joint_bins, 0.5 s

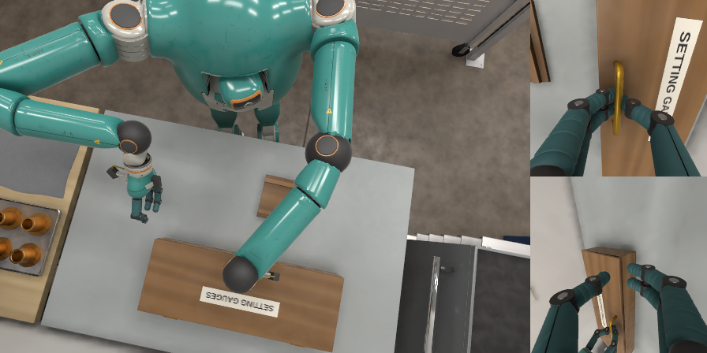R joints 103 82 -86 141 57 -82 -78, 450 -248 1024, 62 -16 -77, -74 19 -64, 23, tips 0 -21 146, 12 19 146, -12 19 146. L joints 108 20 -89 44 -78 80 31, 616 1 965, 10 -1 -99, 96 -25 10, 0, tips 0 5 145, 12 -3 146, -12 -3 146. Torso joints 470. Base. Camera 502 54 1804, -17 1 -99, 5 100 0

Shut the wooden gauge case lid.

128 128 128 128 128 128 128 46 128 128 128 128 128 128 128 128 128 127 126 128 125 129 129 126 1 128 128 128 128 129 128 128 128 128 128 128 128 128
